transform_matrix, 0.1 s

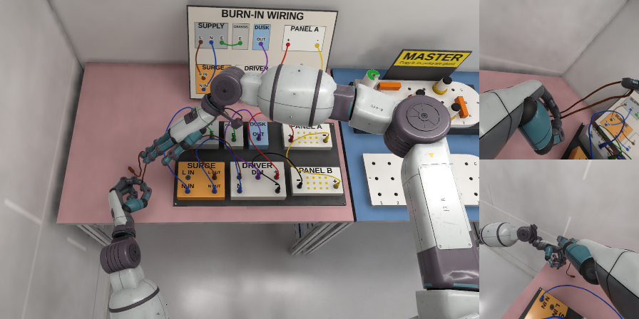R 659 146 248, -27 4 -96, 7 100 2, 33, tips 72 128 91, 38 177 120, 7 186 130. L 671 300 102, 59 -73 -35, -75 -65 10, 0, tips 24 -49 133, 28 -66 135, 9 -55 79. Base. Camera 216 198 1201, 38 -18 -91, -28 -96 7
right matrix: -0.961 0.074 -0.267 0.659 0.065 0.997 0.043 0.146 0.269 0.024 -0.963 0.248; gripper: 0.033; thumb: 0.072 0.128 0.091; index: 0.038 0.177 0.120; middle: 0.007 0.186 0.130
left matrix: 0.299 -0.751 0.589 0.671 -0.207 -0.654 -0.728 0.300 0.932 0.096 -0.351 0.102; gripper: 0.000; thumb: 0.024 -0.049 0.133; index: 0.028 -0.066 0.135; middle: 0.009 -0.055 0.079
base: 0.000 0.000 0.000

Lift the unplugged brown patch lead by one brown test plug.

right matrix: -0.961 0.075 -0.266 0.659 0.065 0.997 0.046 0.146 0.269 0.027 -0.963 0.249; gripper: 0.035; middle: 0.007 0.188 0.126
left matrix: 0.298 -0.751 0.589 0.670 -0.207 -0.654 -0.728 0.301 0.932 0.096 -0.350 0.097; thumb: 0.025 -0.056 0.130; index: 0.029 -0.059 0.131; middle: 0.009 -0.056 0.079
